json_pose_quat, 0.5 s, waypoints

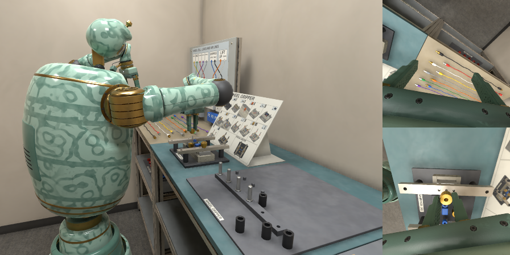R 506 -31 116, 0 -1 -100, 100 -9 0, 23. L 379 299 273, 21 0 -98, -1 100 0, 110. Base. Camera -214 -864 388, 63 74 -24, 76 -65 0
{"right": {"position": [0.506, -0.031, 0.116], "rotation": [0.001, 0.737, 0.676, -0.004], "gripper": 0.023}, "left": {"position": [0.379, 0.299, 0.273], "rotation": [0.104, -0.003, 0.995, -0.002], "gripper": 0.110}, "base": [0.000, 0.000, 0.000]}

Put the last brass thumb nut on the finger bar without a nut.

{"right": {"position": [0.506, -0.030, 0.108], "rotation": [0.001, 0.738, 0.675, -0.002], "gripper": 0.000}, "left": {"position": [0.378, 0.298, 0.273]}}
